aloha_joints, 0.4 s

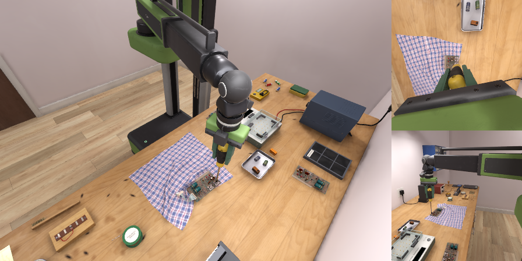R joints -69 264 0 -90 57, 325 734 163, 0 0 -100, -21 98 0, 33. Torso joints 678. Camera 654 931 646, -51 -49 -70, -71 70 3
[-1.212, 0.264, -0.001, -1.566, 0.998, 0.30, 0.678]

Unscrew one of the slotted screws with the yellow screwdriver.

[-1.213, 0.267, 0.001, -1.575, -0.011, 0.00, 0.678]
